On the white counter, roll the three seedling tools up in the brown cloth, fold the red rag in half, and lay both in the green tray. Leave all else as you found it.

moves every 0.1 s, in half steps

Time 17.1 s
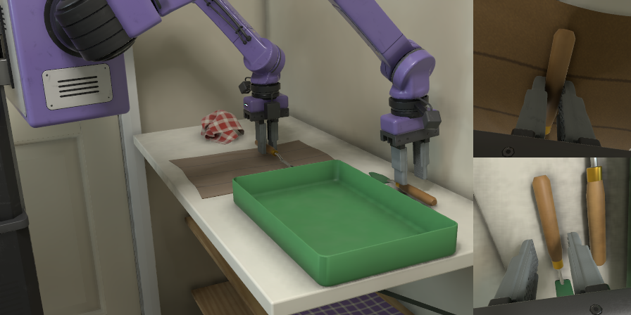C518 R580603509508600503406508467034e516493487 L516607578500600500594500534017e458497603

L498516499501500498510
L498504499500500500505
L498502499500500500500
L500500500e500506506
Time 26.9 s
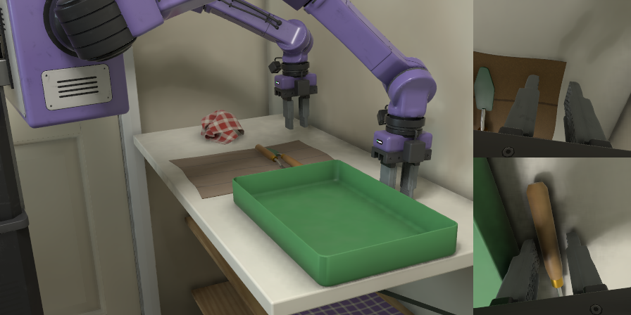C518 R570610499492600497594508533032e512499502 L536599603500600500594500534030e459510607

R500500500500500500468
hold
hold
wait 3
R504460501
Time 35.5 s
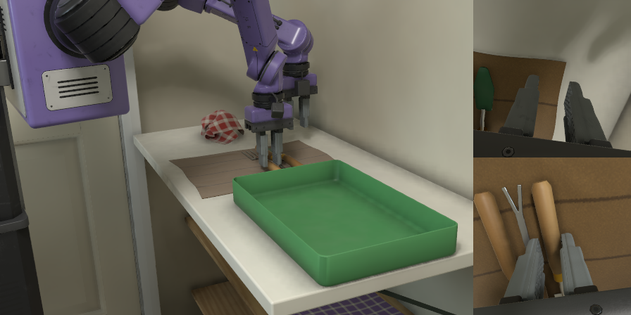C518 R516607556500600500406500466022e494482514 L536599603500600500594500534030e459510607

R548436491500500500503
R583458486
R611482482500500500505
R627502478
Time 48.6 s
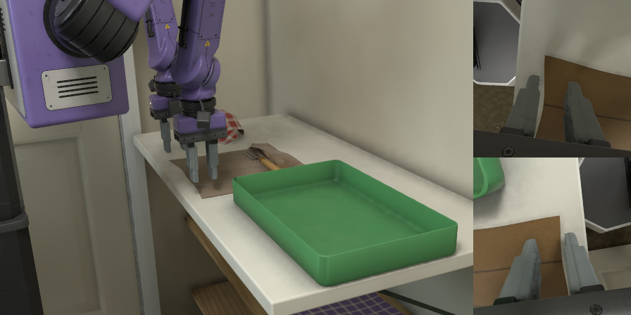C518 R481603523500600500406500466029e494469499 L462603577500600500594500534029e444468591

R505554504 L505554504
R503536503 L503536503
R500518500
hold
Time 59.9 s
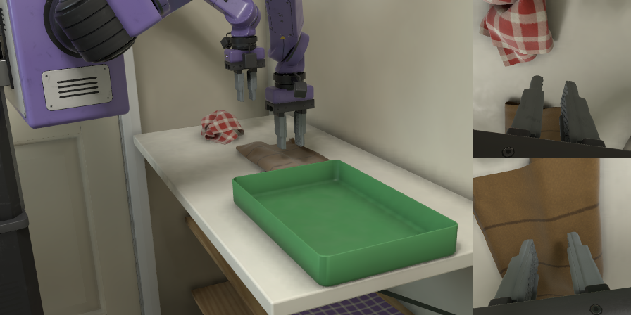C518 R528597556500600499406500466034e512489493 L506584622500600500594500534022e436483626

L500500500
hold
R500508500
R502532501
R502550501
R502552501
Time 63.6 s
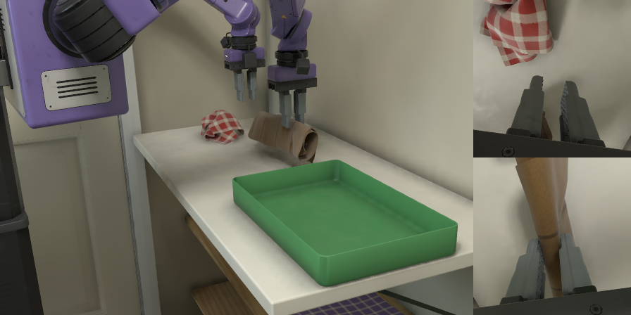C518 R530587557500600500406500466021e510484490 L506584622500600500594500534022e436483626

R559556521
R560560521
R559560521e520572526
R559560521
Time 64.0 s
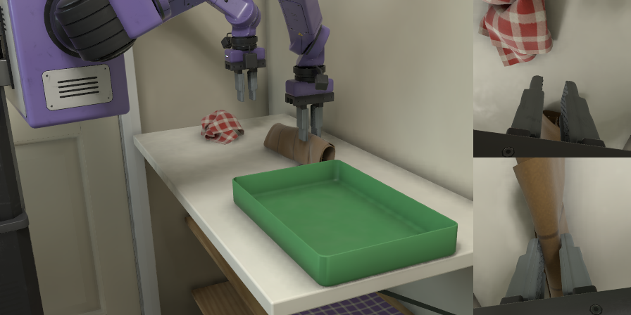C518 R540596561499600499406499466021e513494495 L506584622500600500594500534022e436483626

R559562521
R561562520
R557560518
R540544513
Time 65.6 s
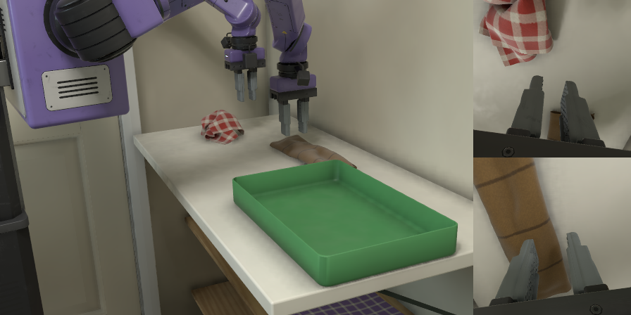C518 R529594573500600500406500466033e510495503 L506584622500600500594500534022e436483626

R374508562
R374508562
R382506558
R413504544
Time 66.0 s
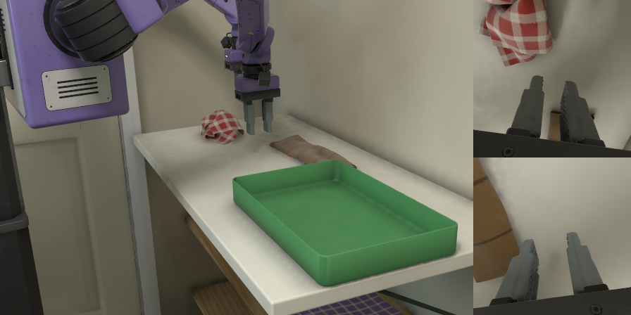C518 R512595581500600500406500466033e503493512 L506584622500600500594500534022e436483626

hold
hold
hold
hold
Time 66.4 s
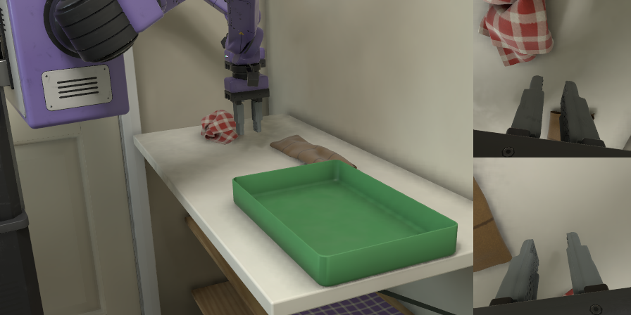C518 R505596584500600500406500466033e500493515 L506584622500600500594500534022e436483626

hold
L492526512508500502500
L485554523513500504497
L479578529519500507500
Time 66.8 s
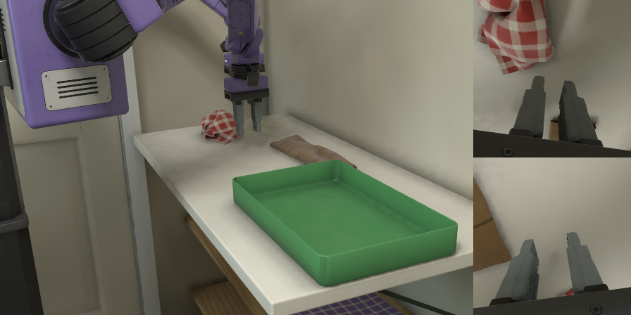C518 R505596584500600500406500466033e500493515 L504589624499600504594500534019e437484625

L479584529521500506500
L483576522517500505500
L490564514
L493554509
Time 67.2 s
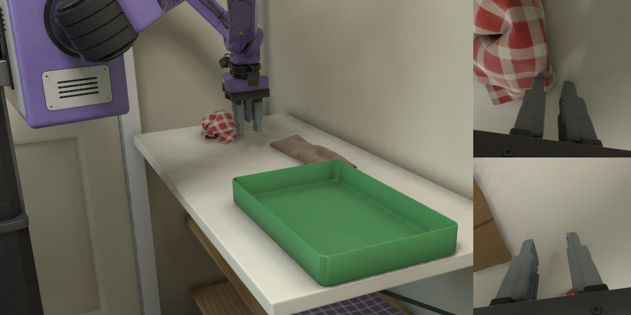C518 R505596584500600500406500466033e500493515 L502601628496599513594500534019e443488622

L497552503
L499550502
L500548500
L501534498e509526505
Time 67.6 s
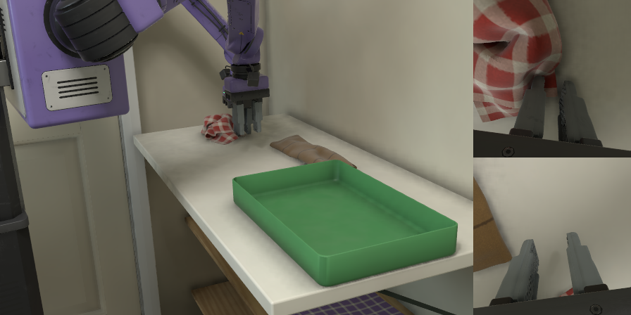C518 R505596584500600500406500466033e500493515 L502609628496599513594500534019e446493622

Re507506496
L498510499
hold
hold
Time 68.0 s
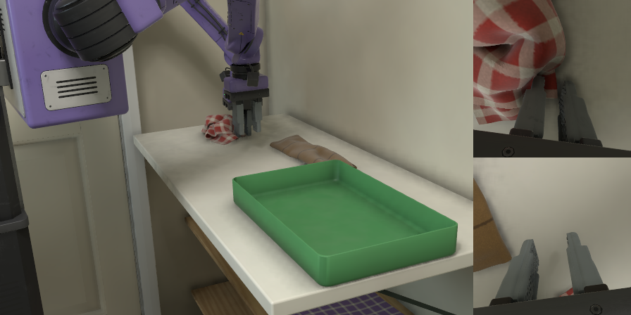C518 R505596584500600500406500466033e501493515 L502609628496599513594500534019e446495623

L498510499500500500481
hold
hold
hold
R501502504 L499506502
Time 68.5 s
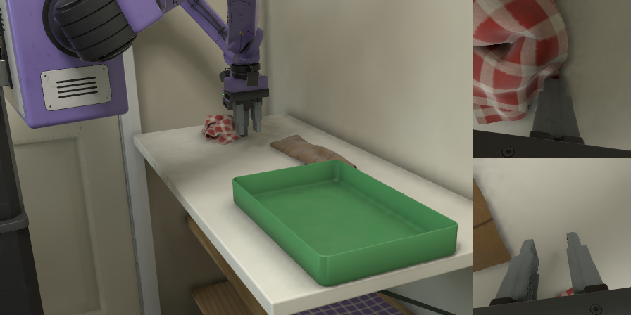C518 R505596584500600500406500466033e501493515 L502609628496599513594499534000e446495623

R493504517 L506488508
R487506532 L515468515
R480506542 L524450524498500499500
R476504547 L532438528494500498500
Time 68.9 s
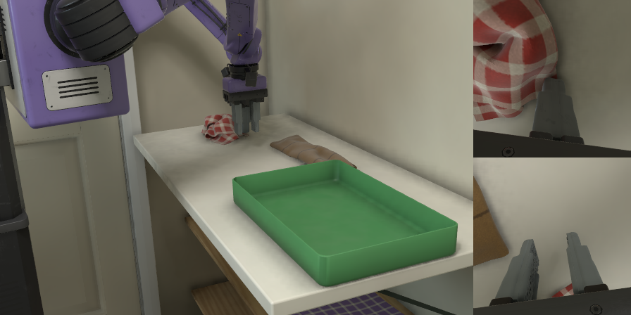C518 R504596588500600500406500466033e499495517 L504606630496599513594499533000e445494623

R474504547 L536440533488500497500
R476506547e483536530 L542444541485500496500
R476506547e488542526 L548450545483500495500
R479508546e491546523 L545456546483500495500
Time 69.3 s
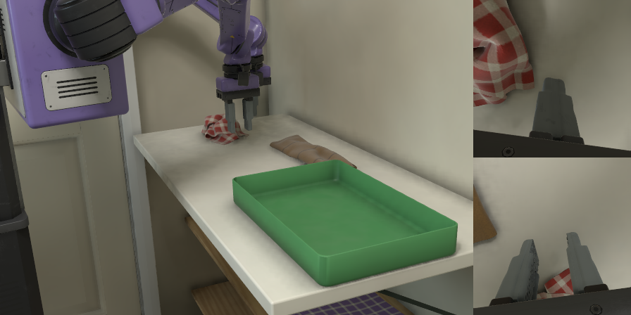C518 R500597595500600500406500466033e496501522 L510596635498600506594500533000e442495627

R484504533e493534517 L534468535487500494500
R491502518
hold
hold
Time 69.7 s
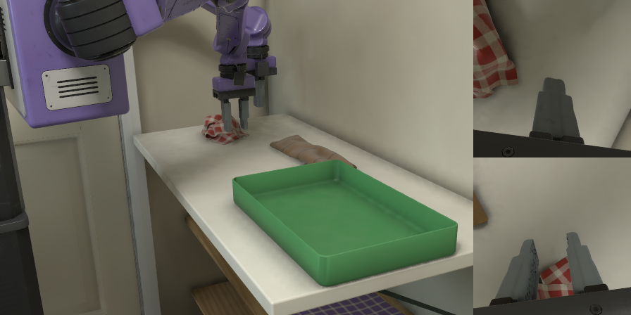C518 R498598599500600500406500466033e495505524 L514593640500600500594500533000e441497629

R500500500
hold
hold
L475514478500500500513
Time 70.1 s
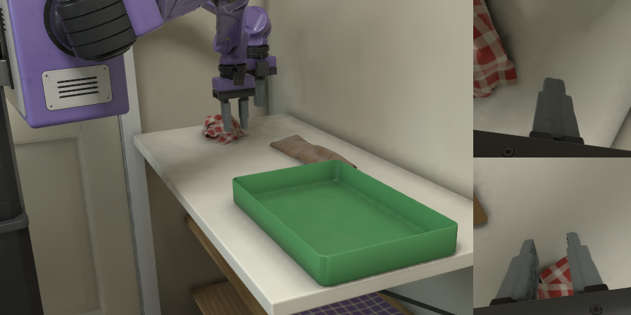C518 R498598599500600500406500466033e495505524 L514593640501600500594499533000e441497629

L451528455500500500524
L434542440
L432552439
L445562453
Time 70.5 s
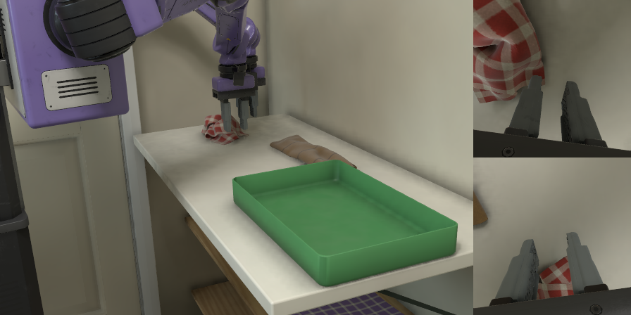C518 R498598599500600500406500466033e495505524 L505599631501600501594499534024e438493629

L463572469
L480568484
L490556491
L495534496
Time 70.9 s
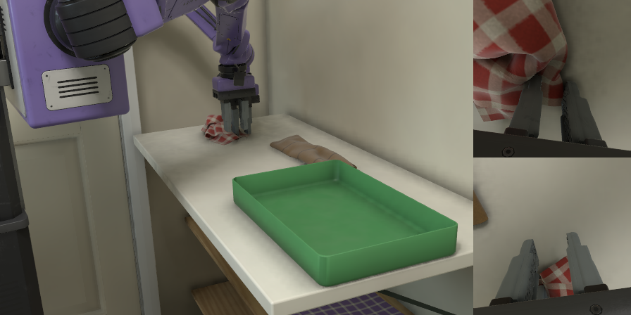C518 R498598599500600500406500466033e495505524 L501609628500600500594500533024e440496629

L499516498
L498510499500500500490
L500510500499500502490e498512506
L500510500500500500492e498510506
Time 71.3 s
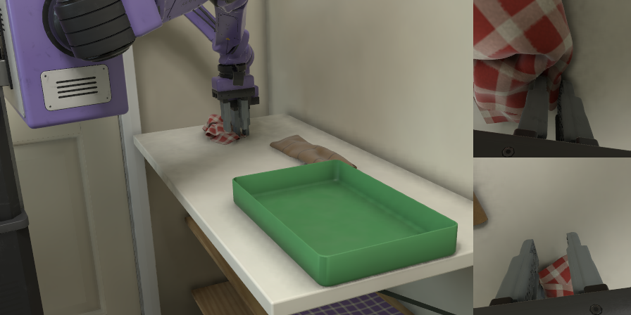C518 R498598599500600500406500466033e495505524 L501610628500600501594500533014e441497629

L499510502500500500493e498508506
hold
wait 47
L500504500
L500500500
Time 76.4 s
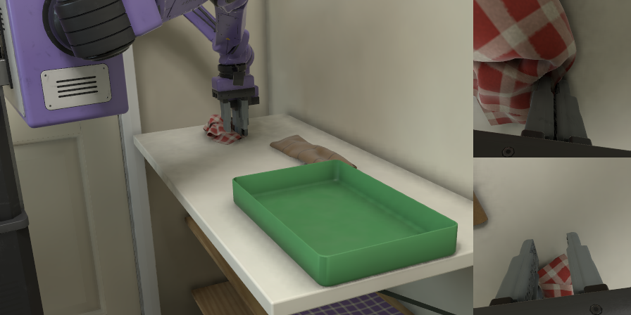C518 R498598599500600500406500466033e495505524 L501609628500600501594499533006e440497630

hold
L501496502
L507482506
L515464513500500500495
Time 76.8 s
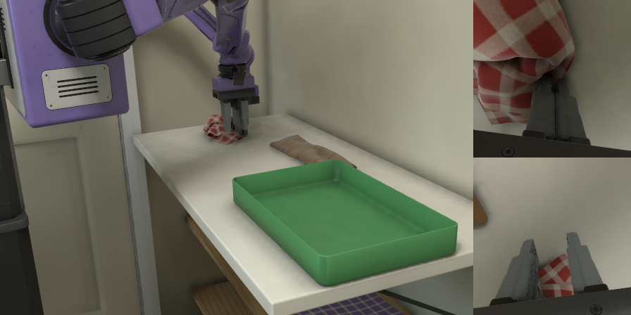C518 R498598599500600500406500466033e495505524 L501609628500600501594500533005e440497630

L524450519
L532444526
L539444532
L547448540
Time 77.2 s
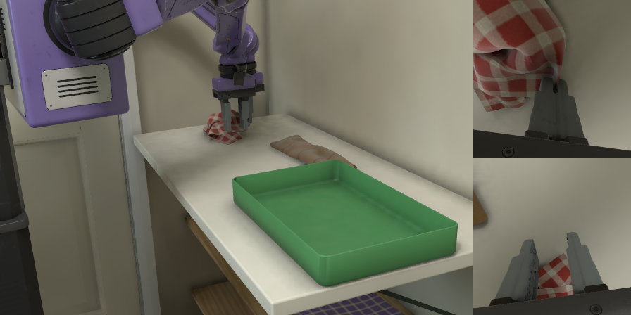C518 R498598599500600500406500466033e495505524 L506601632500600501594499533003e439495630

L549452545
L549456545
L536466533
hold
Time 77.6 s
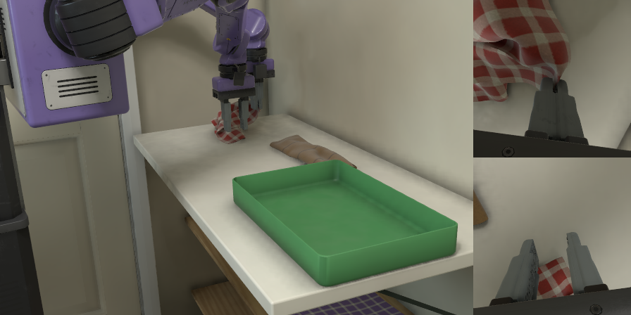C518 R498598599500600500406500466033e495505524 L513593639500600500594500533003e441497629

L509492507
hold
hold
hold
hold
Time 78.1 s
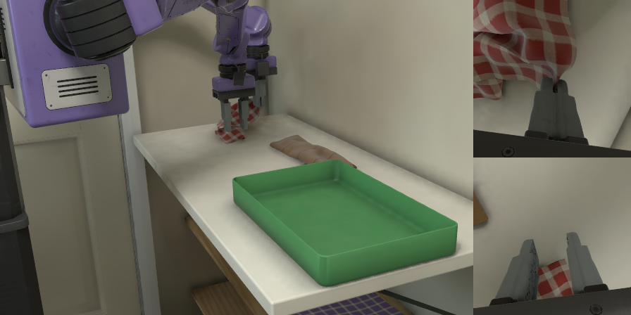C518 R498598599500600500406500466033e495505524 L514592640500600501594500533003e441497629

R493512525508500502500e504528501
R485526552517500507500e502554509
R477536573524500509500e493564517
R476540578526500510500e487566517
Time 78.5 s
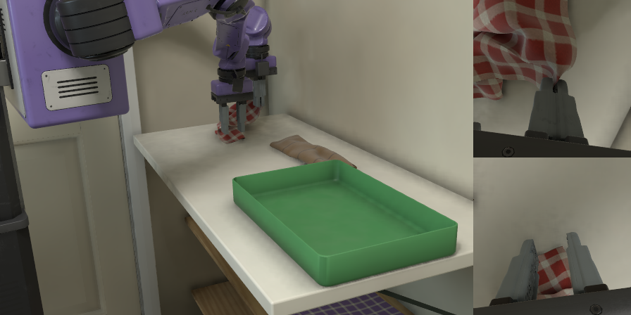C518 R495602607497600508406500466033e495511526 L514592640500600501594500533003e441497629

R479540575525500507500e482568518 Le501498498
R481538565521500506500e479568515
R488538549515500504500e479568515
R495534532e480556511
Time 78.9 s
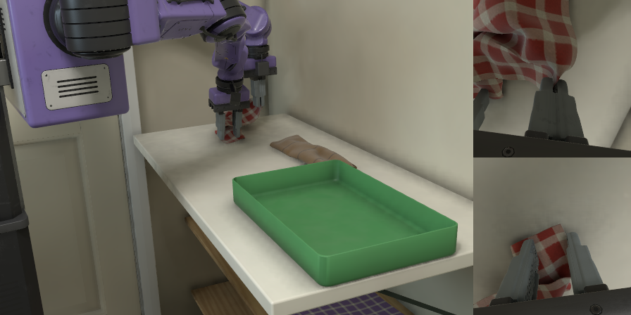C518 R493607616493598518406500466033e492522528 L514592640500600501594500533003e441497628

R499524516e488540505
R502514507502500499497
R499508502
hold
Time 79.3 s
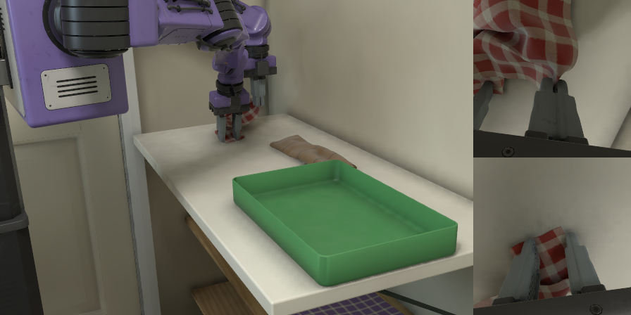C518 R493609618493598520406500466030e490526529 L514592640500600501594499533003e441497628

R500508500500500500490
R500508500500500500490
R500508500500500500490
R500508500500500500490
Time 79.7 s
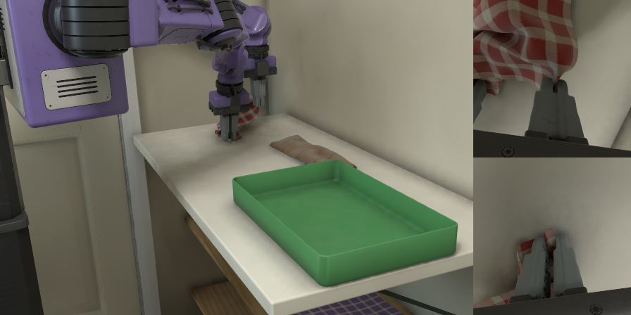C518 R493609618493598520406500466011e490526529 L514592640500600501594500533003e441497628

R500508500500500500495
R500508500500500500495
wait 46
R500502500
R502490494498500499500 L501496498
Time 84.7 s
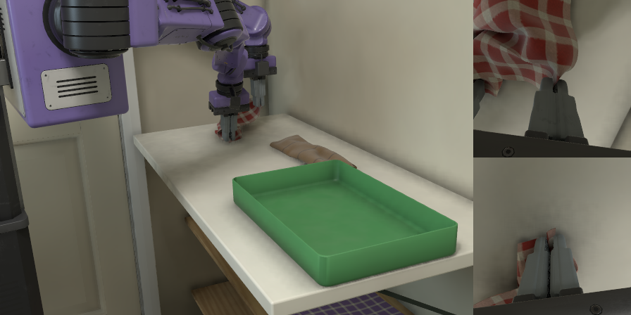C518 R492609618493598520406500466006e491526529 L514592640500600501594500533003e441497628

R510456472492500498500 L497472489
R520422443485500496500 L493442475e481462501
R529390419479500494495 L490416464
R531378405475500493500 L488406455
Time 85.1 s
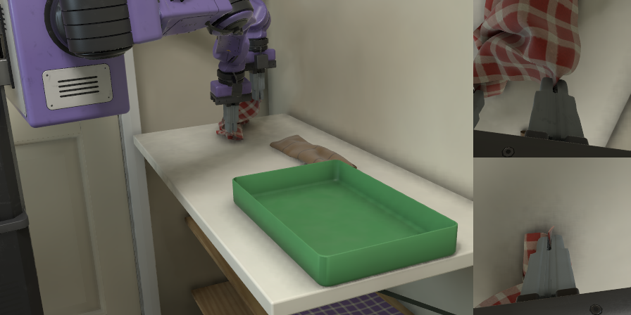C518 R495600612495599514406500466002e496516525 L514586637501600501594499534003e439492628

R532376401475500493500e541394443 L487404451
R537380398475500493500e535400437 L488408449
R544384398e538408426 L488412447
R549388395488500497500e538412411 L490414441
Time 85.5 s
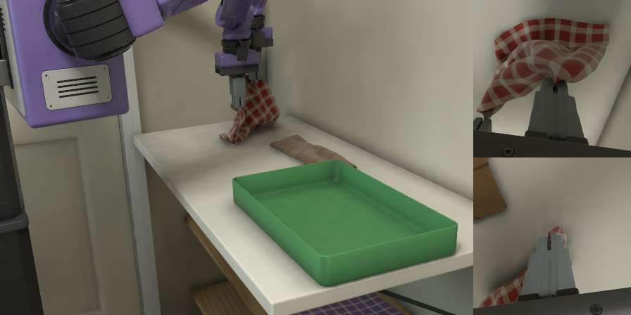C518 R501581597500600503406500466002e503499515 L512571629501600501594499534003e434482626

R553392395e537420398 L490418435
R556396391e535430391 L490422426
R559400390e528438387 L489428422
R560402390e522446386 L490432420
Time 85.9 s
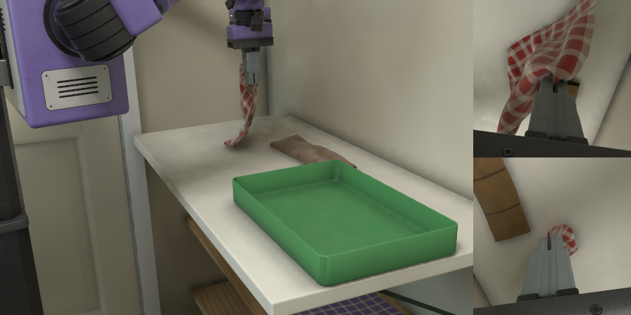C518 R510564580501600501406501466002e509487498 L510558618501600501594499533003e431474622

R561408388e516454386 L492440419
R560416386e510462384 L495450417
R554434384e507474388 L497462416
R549452387e506484393 L501472417
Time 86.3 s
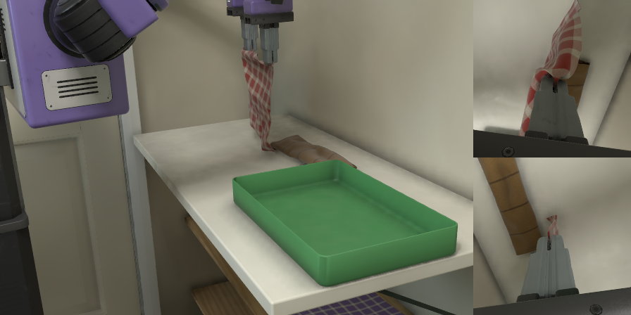C518 R520551563500600501406501466002e511481480 L509549605500600501594499533003e430468616

R544472390e504496397 L502482420
R538486396 L504490426
R526494424 L503498447
hold
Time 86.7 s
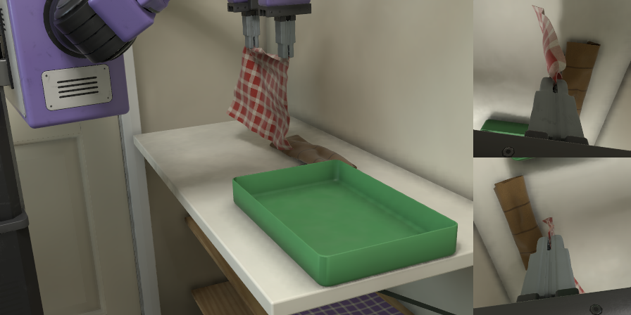C518 R526547548500600501406501466002e512481464 L510547594500600500594499534003e432466610

hold
hold
hold
hold
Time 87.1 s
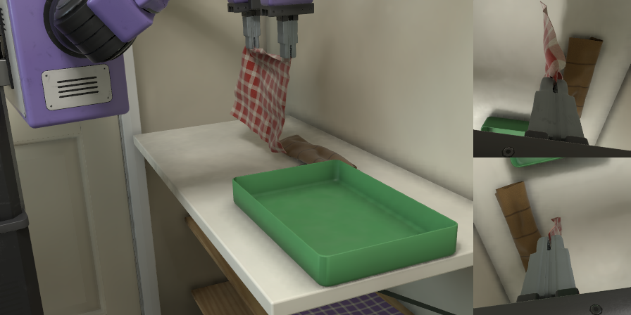C518 R526547545500600501406500466002e512481463 L510547591501600500594500533003e432466610

hold
hold
hold
hold
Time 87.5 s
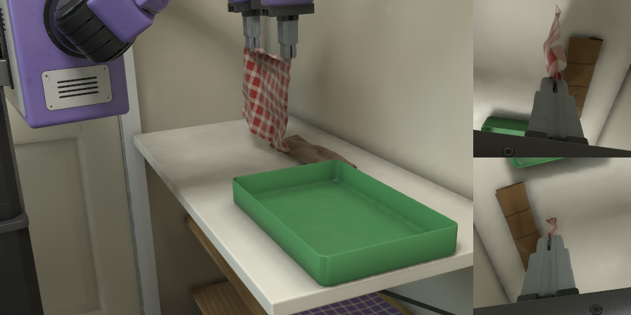C518 R526547545500600501406500466002e512481463 L510547591500600500594500533003e432466610

hold
hold
hold
hold
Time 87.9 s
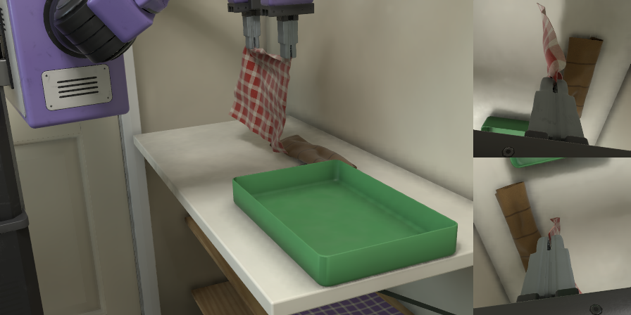C518 R526547545500600501406500466002e512481463 L510547591500600500594500533003e432466610

hold
hold
hold
hold
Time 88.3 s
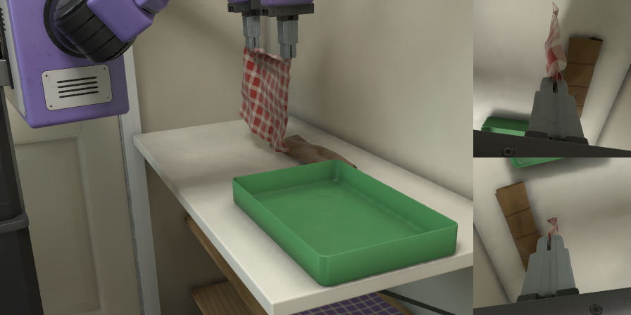C518 R526547545500600501406500466002e512481463 L510547591500600500594500533003e432466610

hold
hold
hold
hold
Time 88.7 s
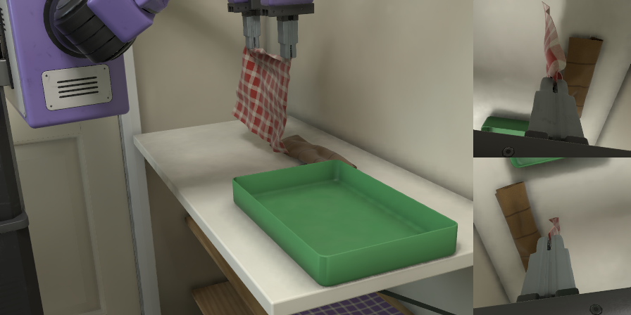C518 R526547545500600501406500466002e512481463 L510547591500600500594500533003e432466610

hold
hold
hold
hold
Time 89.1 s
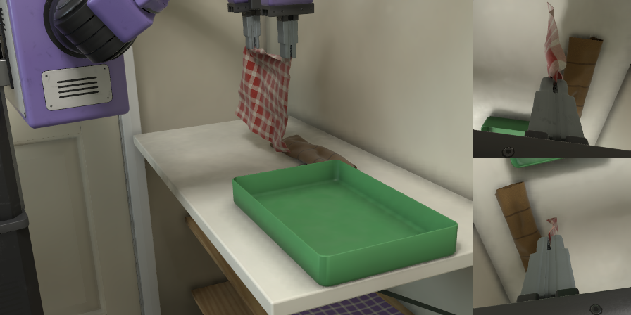C518 R526547545500600501406500466002e512481463 L510547591500600500594500533003e432466610

hold
hold
hold
hold
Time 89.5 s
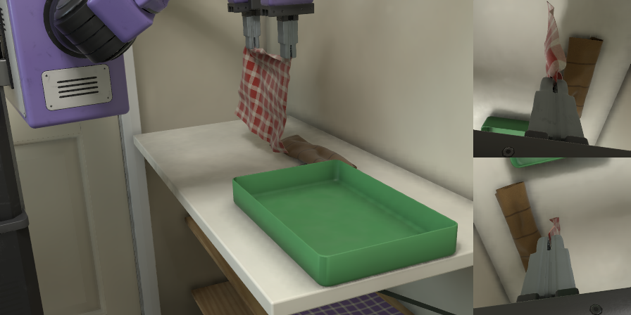C518 R526547545500600501406500466002e512481463 L510547591500600500594500533003e432466610

hold
hold
hold
hold
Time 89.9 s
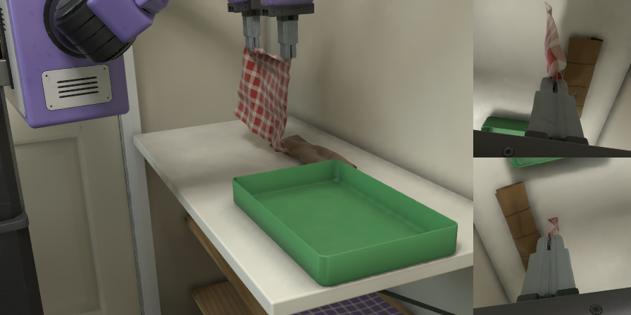C518 R526547545500600501406500466002e512481463 L510547591500600500594500533003e432466610

hold
hold
L499502504
R502502499 L501514502
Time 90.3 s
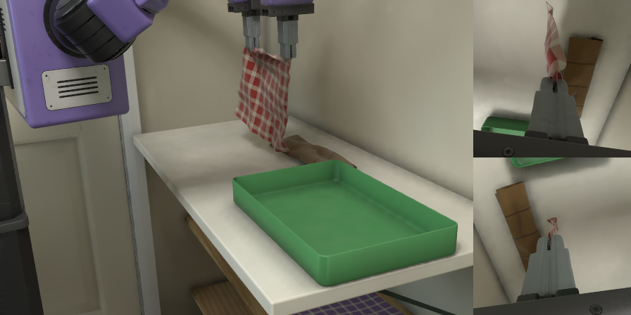C518 R526547545500600501406500466002e512481463 L510547591501600500594500533003e432466610

R504502501 L504528501
R505502504 L506540500
R505502504 L506546500
R505502505 L506548500500500500500
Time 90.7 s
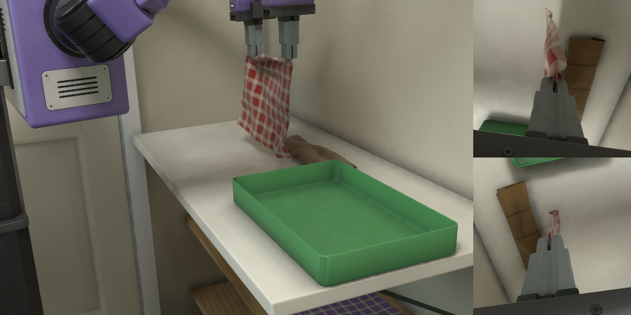C518 R527547545500600501406500466002e512481463 L511553590500600500594500534003e435467609

R503502505 L506546500
L504534499
R501500502
hold
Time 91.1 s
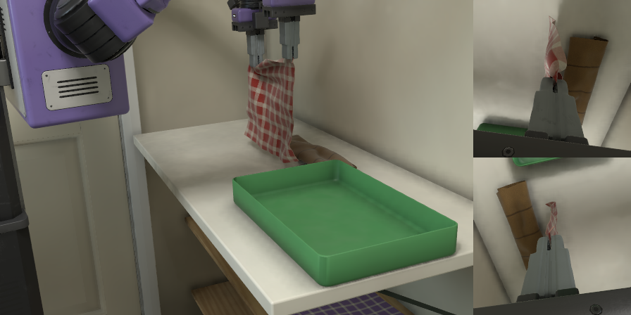C518 R528547546500600500406500466002e512481464 L512558590500600500594500534003e437469609

hold
hold
hold
hold
hold
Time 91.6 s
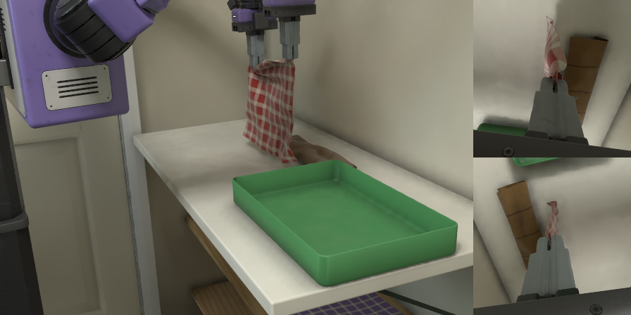C518 R528547546500600500406500466002e512481464 L512558590501600500594500534003e437469609

R481518493 L482522497
R462536487 L466544488
R445554480 L449562483
R436564477e505514483 L440568479
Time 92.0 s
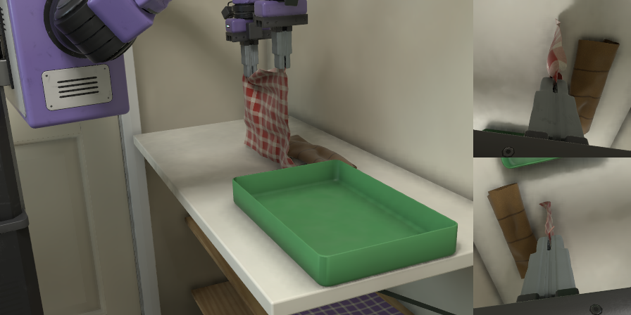C518 R522553544500600500406500466002e512481463 L507564588500600500594500534003e436469609

R428570475e507516483 L430572476
R422574474e508516486 L424576476
R420576473e507514491 L420580475e499496498
R418578473e507514498 L418582474e504498493
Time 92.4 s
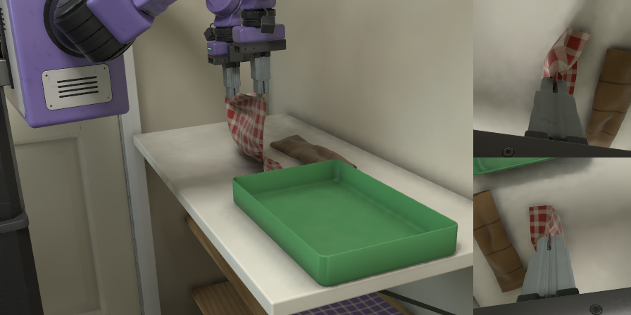C518 R510565540500600500406500466002e513484460 L496576583501600500594499534003e435468609

R418580473e507516504 L418582474e510500486
R421580471e510516509 L418582474e515500475
R421580471e510518515 L418582474e522502467
R421580471e512518524 L418584474e529506456
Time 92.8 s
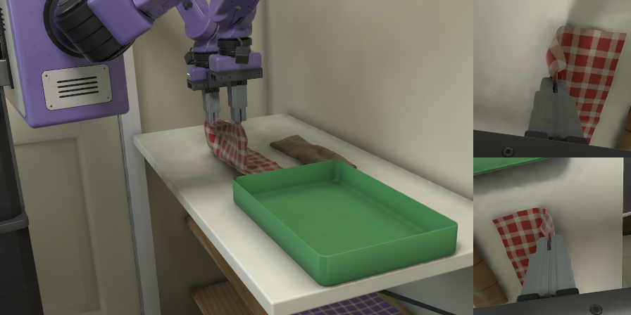C518 R498577536500600500406500466002e515486461 L483589579501600500594499534003e438468606

R421580471e512520532 L418584474
R428576475e513520535 L424578476499496502500
R462548487499494502500 L458550488500482500500
R504518501499490502500 L496516501500464500500
